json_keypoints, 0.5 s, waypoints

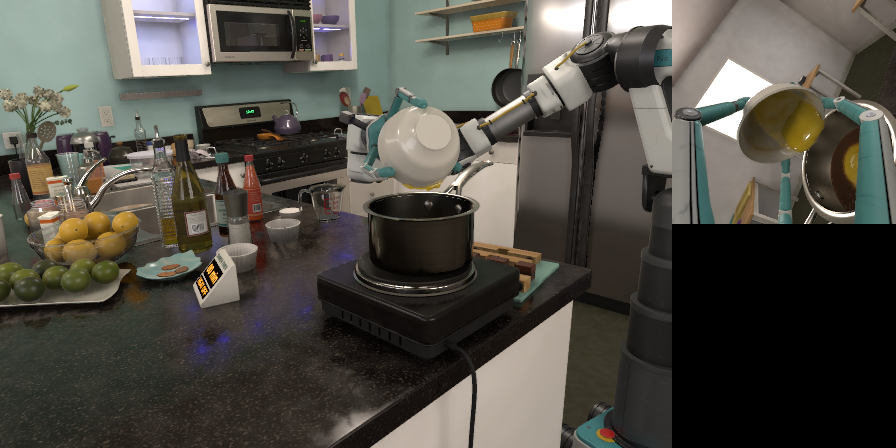R 678 -41 274, 28 96 1, 0 1 -100, 107, tips 0 -59 198, 50 31 199, -52 34 199. Base. Camera 1134 529 371, -45 -85 -28, -87 48 -5
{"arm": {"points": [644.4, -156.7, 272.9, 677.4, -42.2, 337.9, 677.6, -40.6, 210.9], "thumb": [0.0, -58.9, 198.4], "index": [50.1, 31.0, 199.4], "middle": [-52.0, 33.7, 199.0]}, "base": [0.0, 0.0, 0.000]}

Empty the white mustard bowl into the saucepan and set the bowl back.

{"arm": {"points": [644.1, -154.2, 279.2, 678.7, -36.7, 329.7, 677.0, -41.6, 217.6], "thumb": [0.0, -22.2, 193.9], "index": [3.6, 2.0, 189.5], "middle": [-4.1, 3.1, 189.2]}, "base": [0.0, 0.2, 0.000]}
